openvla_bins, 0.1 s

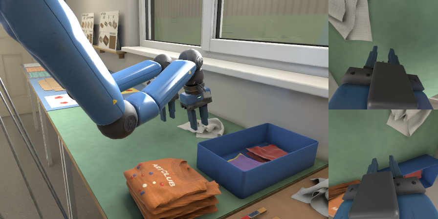R 121 49 903, 18 89 41, 87 -34 36, 34. L 15 29 1093, 9 93 37, -83 27 -48, 34. Base. Camera 1209, 0 -95 -32

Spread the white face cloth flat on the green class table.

128 128 128 128 128 128 93 136 130 132 126 124 130 91 128 128 128
